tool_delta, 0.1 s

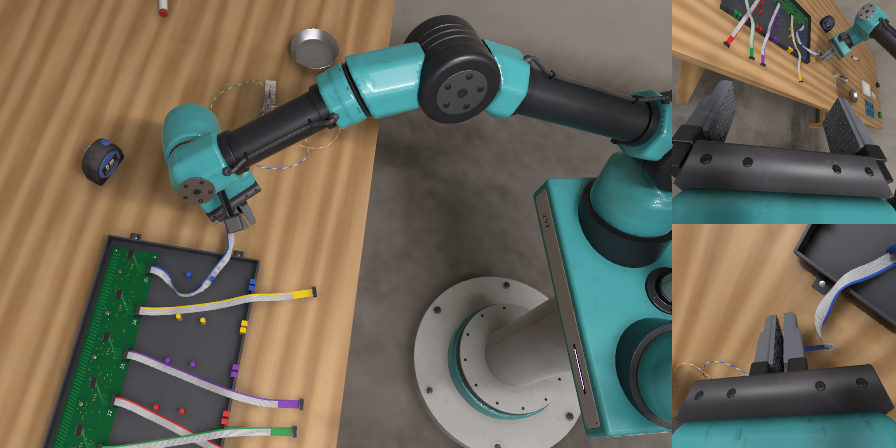R -59 959 402, 38 89 -26, -81 18 -56, 5. L 256 739 -46, -80 44 41, 15 -52 84, 94. Camera 1010, 10 92 38, 99 -10 0

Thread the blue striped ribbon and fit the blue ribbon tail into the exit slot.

R524507504495507515499
